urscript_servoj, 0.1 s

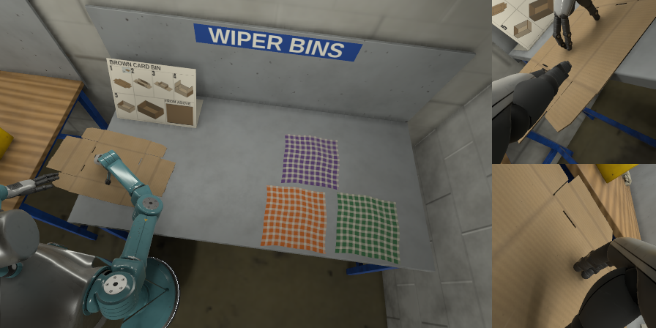R joints 69 -6 -72 57 57 -50 -29, 553 145 835, 26 -3 -97, 16 99 1, 96, tips 15 -10 124, 21 105 124, 4 106 125. L joints -23 41 32 134 64 -74 -8, 335 355 868, -3 -8 -100, -93 36 0, 29, tips 55 -104 75, 27 -143 96, 4 -153 102. Torso joints 280. Base. Camera 140 -542 1978, 44 5 -90, 21 -98 5
servoj([1.2069, -0.1131, -1.2515, 0.9942, 1.0004, -0.8802, -0.4985]) # right
rq_move(0) # right
set_thumb([0.015, -0.010, 0.124]) # right
set_index([0.021, 0.105, 0.124]) # right
set_middle([0.004, 0.106, 0.125]) # right
servoj([-0.3941, 0.7224, 0.5526, 2.3432, 1.1132, -1.2974, -0.1403]) # left
rq_move(177) # left
set_thumb([0.055, -0.104, 0.075]) # left
set_index([0.027, -0.143, 0.096]) # left
set_middle([0.004, -0.153, 0.102]) # left
set_torso([0.280])
set_base([0.000, 0.000, 0.0000])

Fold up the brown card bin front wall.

servoj([1.1955, -0.1086, -1.2510, 0.9954, 1.0023, -0.8680, -0.5010]) # right
rq_move(28) # right
set_thumb([0.021, -0.002, 0.126]) # right
set_index([0.022, 0.102, 0.126]) # right
servoj([-0.5173, 0.6749, 0.6150, 2.3389, 1.2397, -1.2766, -0.3305]) # left
set_base([0.000, 0.000, 0.0002])
